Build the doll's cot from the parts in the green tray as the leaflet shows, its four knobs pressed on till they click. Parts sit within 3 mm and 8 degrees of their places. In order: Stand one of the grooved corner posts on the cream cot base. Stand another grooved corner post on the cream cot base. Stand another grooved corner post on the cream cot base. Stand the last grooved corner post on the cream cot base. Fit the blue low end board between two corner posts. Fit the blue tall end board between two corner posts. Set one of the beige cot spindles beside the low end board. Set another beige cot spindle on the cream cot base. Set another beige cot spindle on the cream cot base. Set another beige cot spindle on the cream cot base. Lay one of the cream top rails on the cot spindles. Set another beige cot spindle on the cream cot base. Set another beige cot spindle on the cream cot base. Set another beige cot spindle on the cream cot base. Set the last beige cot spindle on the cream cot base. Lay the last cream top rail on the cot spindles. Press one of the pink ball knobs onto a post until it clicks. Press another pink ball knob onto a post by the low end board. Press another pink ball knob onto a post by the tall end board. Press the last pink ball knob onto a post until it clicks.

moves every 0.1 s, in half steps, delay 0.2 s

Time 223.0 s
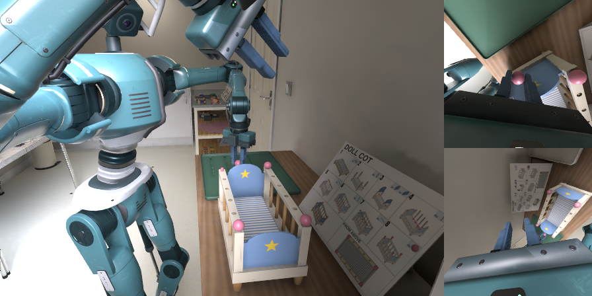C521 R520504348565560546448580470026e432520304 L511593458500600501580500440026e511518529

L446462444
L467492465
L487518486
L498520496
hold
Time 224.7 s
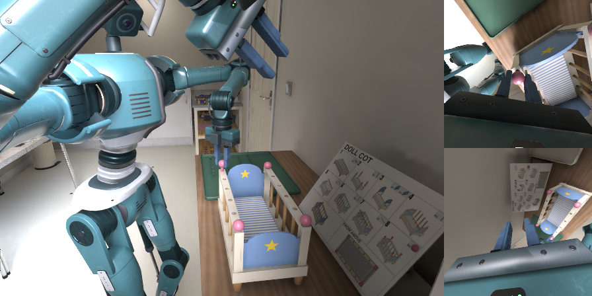C521 R520504348565560546448580470026e432520304 L500590446500600501580500440026e517517517

L500518500
L500520500
L500520500
L500524502e502504498
L500524502e502504498
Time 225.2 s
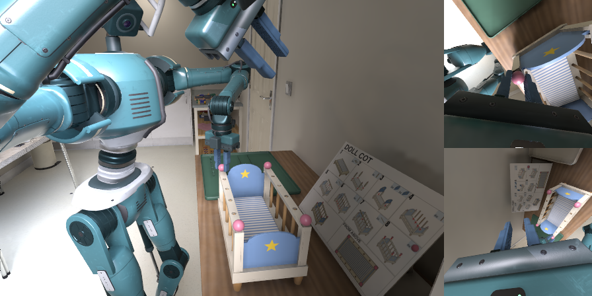C521 R520503348565560546448580470026e432520304 L500593446500600500580500440026e517519516

L500518502
L500508502
L500500502
L500492502
L500486502
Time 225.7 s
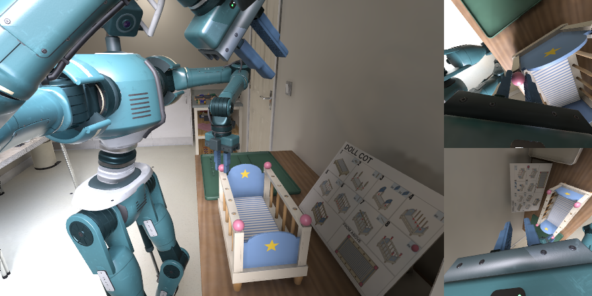C521 R520504348565560546448580470026e432520304 L500594446500600500580500440026e517519516

L500488500
hold
L500498500
hold
hold
L500502500
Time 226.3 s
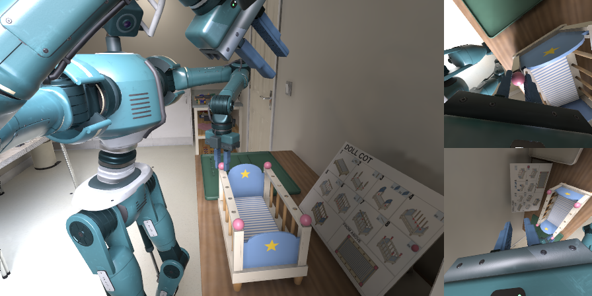C521 R520504348565560546448580470026e432520304 L500593446500600501580501440026e517518516

L500504500500500500511
L500504500
hold
hold
L500498500
L500486500
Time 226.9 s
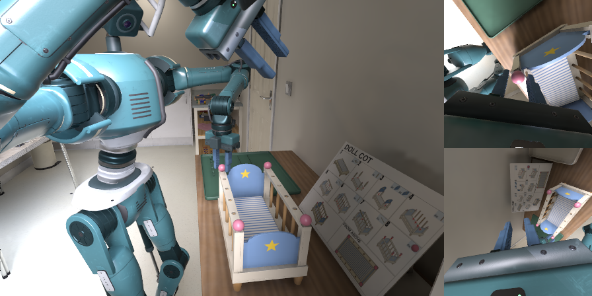C521 R520504348565560546448580470026e432520304 L500593446500600501580501440037e517518516

L498468500
L490448500
L480436497
L464430495
L450430492
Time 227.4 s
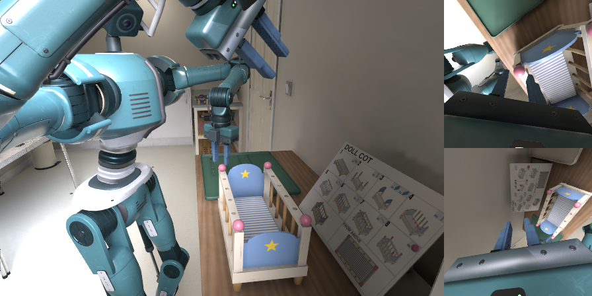C521 R520504348565560546448580470026e432520304 L498583446500600500580500440037e516513517

L450436494e497456482
L456446494e495456482
L466460495
L478474497
L490488500
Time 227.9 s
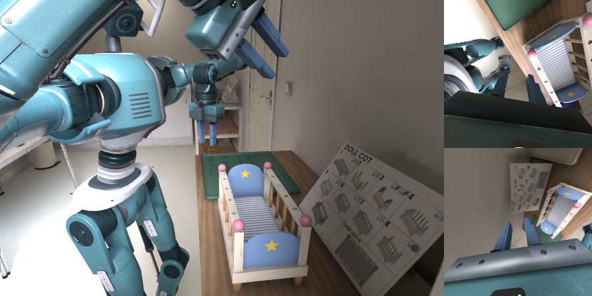C521 R520504348565560546448580470026e432521304 L486567444500600500580500440037e515502512

hold
hold
hold
hold
hold
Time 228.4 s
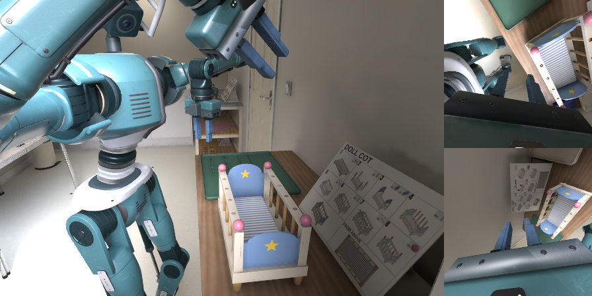C521 R520504348565560546448580470026e432520304 L485566444500600500580500440037e515501512

hold
hold
hold
hold
hold
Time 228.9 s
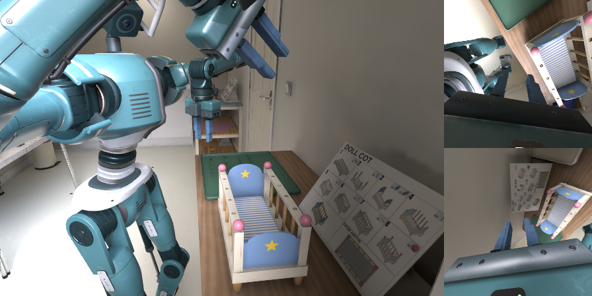C521 R520504348565560546448580470026e432520304 L485566444500600500580500440037e515501512

done
